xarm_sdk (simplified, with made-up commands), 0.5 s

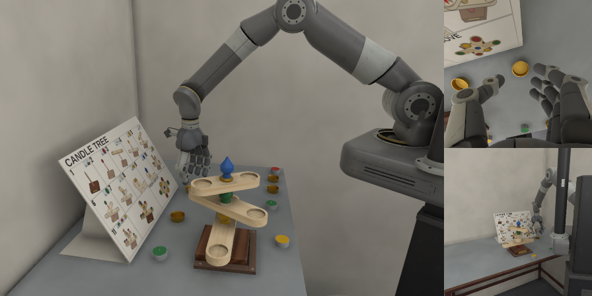R 610 300 77, 1 -3 -100, 32 -95 3, 54, tips 0 -40 176, 30 38 178, 0 37 178, -30 38 178. Base. Camera -168 933 544, 66 -66 -34, -70 -71 3
arm.set_servo_cartesian([610.0, 299.7, 77.1, 178.0, 0.4, 18.6])
arm.set_gripper_position(301)
arm.move_thumb(0.0, -39.9, 175.7)
arm.move_index(30.3, 38.2, 177.7)
arm.move_middle(0.0, 37.2, 177.7)
arm.move_ring(-30.3, 38.1, 177.6)
base.move(0.0, 0.0, 0.0)

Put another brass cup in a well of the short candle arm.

arm.set_servo_cartesian([618.6, 293.6, 50.2, 177.8, -0.1, 18.8])
arm.set_gripper_position(303)
arm.move_thumb(0.0, -39.3, 175.3)
arm.move_index(30.3, 38.4, 177.7)
arm.move_middle(0.0, 36.9, 177.5)
arm.move_ring(-30.3, 38.3, 177.6)
base.move(-0.1, 0.0, 0.0)
